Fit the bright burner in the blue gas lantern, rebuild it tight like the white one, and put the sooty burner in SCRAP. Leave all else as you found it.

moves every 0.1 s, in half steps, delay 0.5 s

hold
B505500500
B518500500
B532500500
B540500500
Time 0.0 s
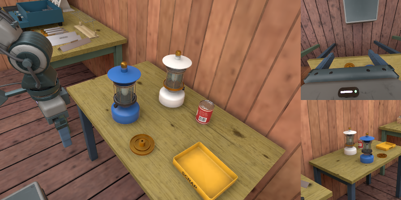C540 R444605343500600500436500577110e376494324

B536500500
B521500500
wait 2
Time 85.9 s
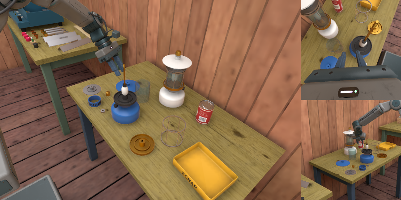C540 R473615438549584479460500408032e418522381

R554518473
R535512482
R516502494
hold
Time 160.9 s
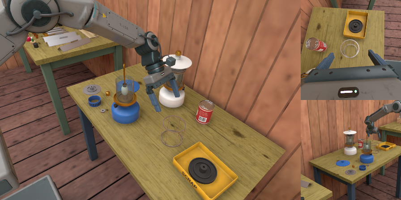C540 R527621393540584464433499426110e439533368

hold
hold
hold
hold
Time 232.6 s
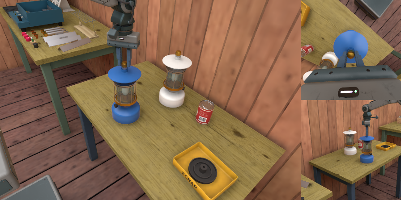C540 R481596423499600500405499530025e420513365

R500498500500622498500
R500498500500622498500
R500498500500620498500
R500498500500620498500
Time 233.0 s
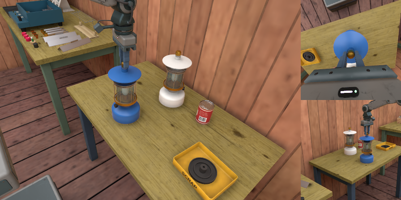C540 R481596424499600501462499593025e416513369

R500498500500622498500
R500498500500622498500
R500498500500622498500
R500496500500620498500
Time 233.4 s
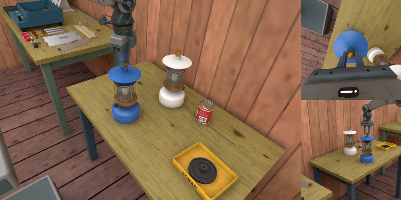C540 R481597424500600500548500588025e412513374

R500496500500620498500
R500496500501616496500e485504517
R500496500499578496500
R500496500499532498500
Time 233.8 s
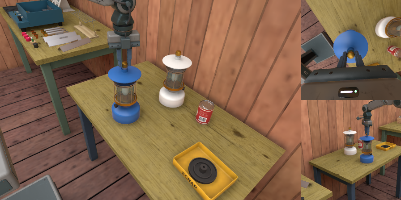C540 R481597424499600500598501519025e409514379

hold
hold
hold
hold
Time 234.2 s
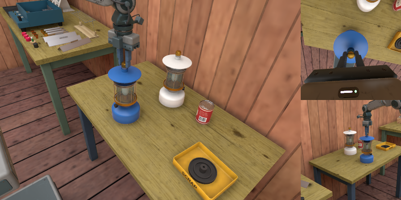C540 R481597424499600500578501437025e406516383

R500494498
hold
hold
R499492498499500498510
R499492498499500498508
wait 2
R502504500500478502500
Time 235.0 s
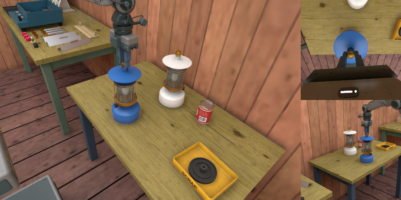C540 R481597424500600500568500427025e406516384

R500502500500434502500
R500500500500400502500
R500500500500388500500
R500500500500386500500
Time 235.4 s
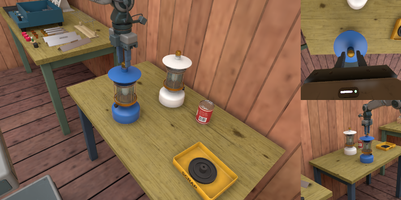C540 R480596423501600500568500427035e405515383

R500500500498386500500
R500500500498386500500
R500500500500386502500
R500500500500386502500
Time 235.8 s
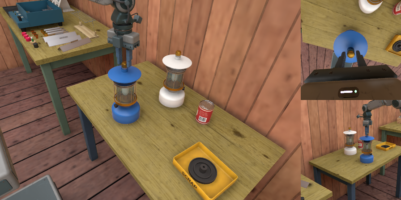C540 R481596423500600500587500451033e407515381

R500500500500386502500
R498500500500386500500
R500500500500384500500
R500500500498384500500
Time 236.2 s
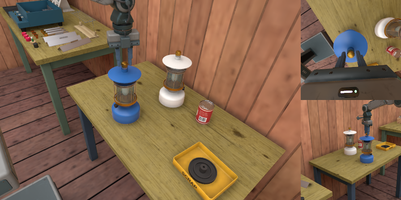C540 R481596424501600500595499531033e410513377

R500500500498386501500
R500500500500386502500
R500500500500386502500
R500500500500386500500
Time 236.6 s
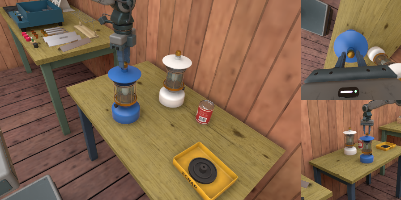C540 R481596424500600500541500591033e413513372

R500500500500386500500
R500500500500386500500
R500500500498386500500
R498500500498384500500
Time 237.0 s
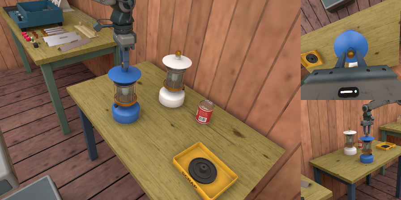C540 R481596423500600500450500587033e417513368

R498500500500384502500
R500500500500386502500
R502500500500386500500
R500500500500386500500
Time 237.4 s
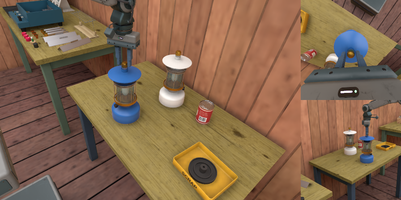C540 R481596423500600501402500521033e420513364

R498500500500386500500
R500502500500386500500
R500500500500386500500
R500500500500406500467
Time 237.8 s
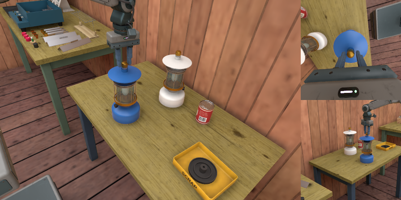C540 R481596423499600500419499441033e424514361

R500500500500450500500
hold
hold
hold
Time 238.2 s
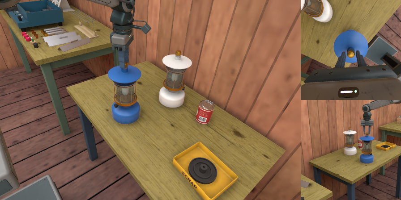C540 R481596423500600500489500401033e428515357

hold
R500504502
R500508502498508500500
R500510502500544500500
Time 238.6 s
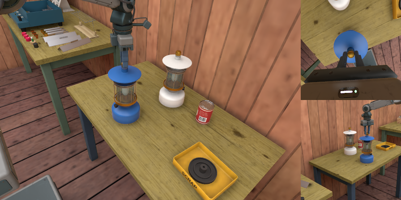C540 R481596423500600500531500405024e430516354

R500510500500586500500
R500510500500608500500
R500510500500614500500
R500510500500614500500
R500510500500614500500
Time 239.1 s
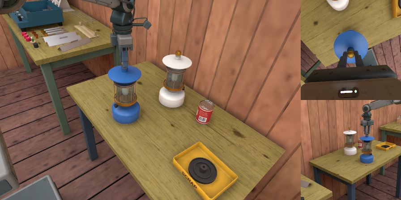C540 R481596423500600500526500403024e430516355

R500510500500616500500
R500510500500612500500
R500510500500592500500
R498510500500572498500
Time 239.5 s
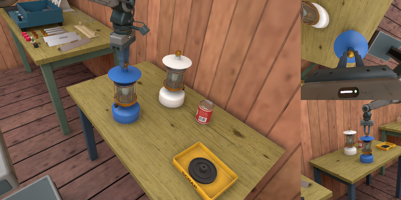C540 R481596423500600500452500412024e426515358

R498510500500562498500
R498510500500560498500
R500510500500558498500
R500508500500558498500
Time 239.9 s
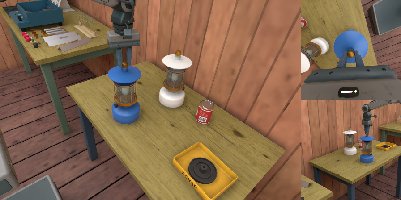C540 R481596424499600500404499473024e423514362

R499508498500560498500
R499508498500560498500
R498508500500558498500
R500508500500558500500
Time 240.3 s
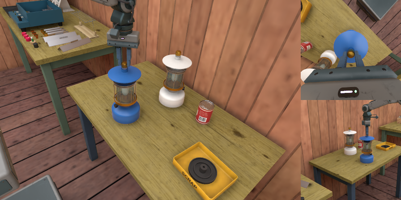C540 R481596424499600500401499517024e421513365

R498508500498560500500
R498508500498558500500
R498508500500544500500
R498508500500530500500
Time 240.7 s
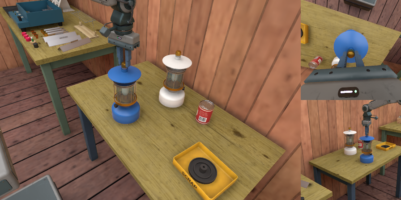C540 R481596424500600501417499556024e419513366

R498508500498522500500
R500500500500492500500
hold
hold
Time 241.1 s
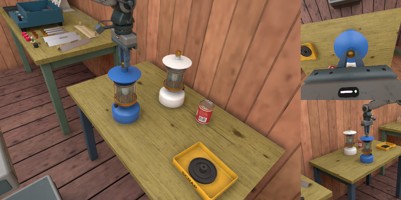C540 R481596424500600501442499582024e417513368

hold
hold
R500508500
R500514500500502500500
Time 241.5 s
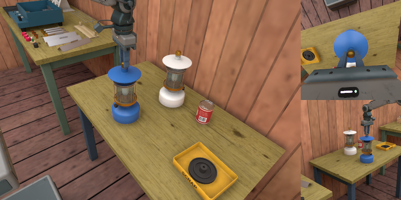C540 R481596424500600501449499586024e417513369

R500516500500522500500
R500516500500544500500
R500516500500556500500
R500516500500558500500
R500516500500558502500
R500516500500554502500
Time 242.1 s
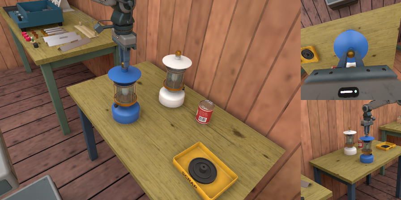C540 R481596424500600501450499586024e417513369

R500514500500536500500
hold
hold
hold
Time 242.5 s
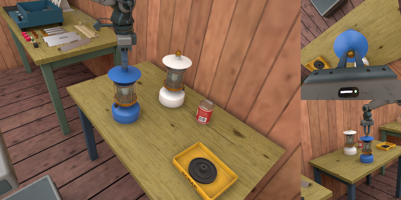C540 R481596423500600501485499599024e415513370

R500508502
R500502502500504502524
R500500500
hold
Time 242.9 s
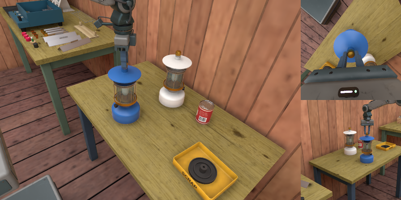C540 R481596423500600501504499600024e414513372

hold
R500498500
R500488500
R500472500
R499452496
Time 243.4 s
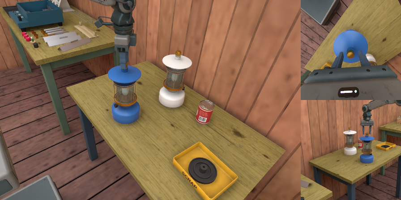C540 R481596424500600500506500600048e414513372

R499440487
R494440457500502500500
R489452429500504500540
R485466412502504500540
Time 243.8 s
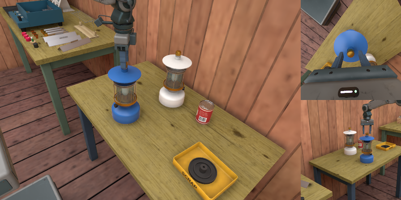C540 R481594424500600500506500600048e414513372

R484480416500504500534
R488490435
R491494461500502502500
R499496481
